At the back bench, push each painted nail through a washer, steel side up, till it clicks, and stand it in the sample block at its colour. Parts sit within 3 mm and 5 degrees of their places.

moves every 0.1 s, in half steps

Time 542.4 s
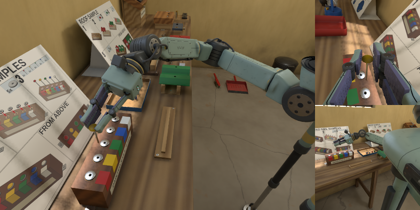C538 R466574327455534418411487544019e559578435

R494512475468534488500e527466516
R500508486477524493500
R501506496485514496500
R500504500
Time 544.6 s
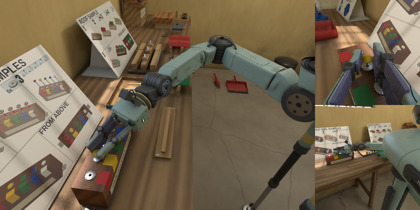C538 R466592325443524421419497558019e563575438

R500500500500500502505
hold
hold
R500494500
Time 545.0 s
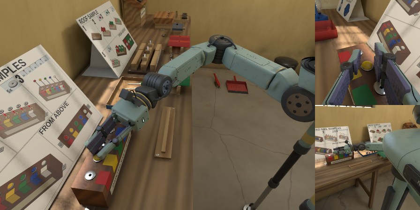C538 R466592325443524422419496558024e563575438

R500486502502498500500
R501476506508492503500
R501472510517482508500
R503474520528472512500
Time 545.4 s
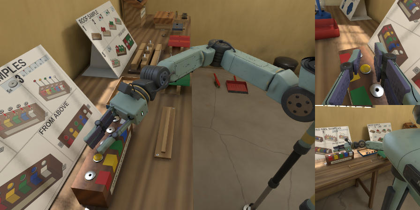C538 R466587326447528420415490552024e562581438

R507482533535462515500
R511488549539458517500
R515492564541456516500
R517496578541456516500
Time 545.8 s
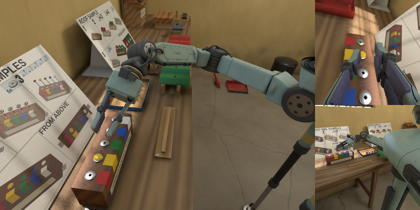C538 R468584336468546417407469519024e559585436

R517500590541456518500
R517504601541456518500
R518508609543456518500
R518512609543456518500
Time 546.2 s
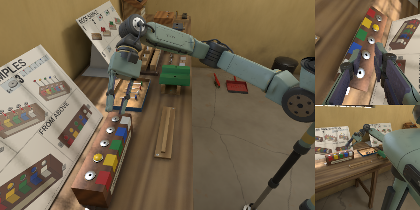C538 R472584358486567427413457477024e558578435

R519516615543456518500
R519520615543456518500
R519526615545456518500
R515530607545458518500
